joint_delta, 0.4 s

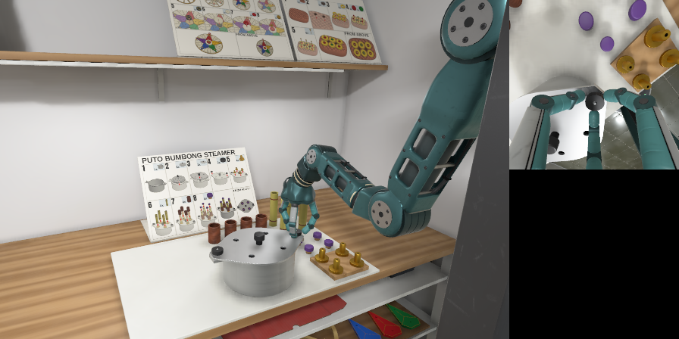R joints -22 13 94 11 -69 163, 479 186 126, 0 0 -100, -78 -62 0, 34, tips 0 -25 152, 23 13 151, -21 12 152. Torso joints 824. Base. Camera -419 351 573, 96 -4 -28, -4 -100 2

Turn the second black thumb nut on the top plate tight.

R555547430725362108503t500498501i502501502m497502502 B500500500
